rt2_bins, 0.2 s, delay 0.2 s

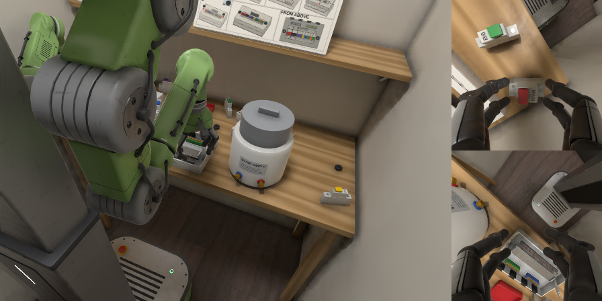R 251 -186 919, 0 0 -100, -70 71 0, 58, tips 19 -37 147, 18 37 146, -18 37 147, -18 -37 146. L 353 367 871, -1 0 -100, -80 60 1, 57, tips 18 37 146, 18 -36 147, -18 -37 147, -18 37 146. Base. Camera -254 -425 1442, 70 20 -68, 35 -93 8

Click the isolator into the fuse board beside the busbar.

0 128 128 128 128 128 128 139 128 128 128 128 128 128 128 128 128 128 128 128 128 128 117 127 126 128 138 128 128 128 128 128 128 128 128 128 128 128 128 128 128 128
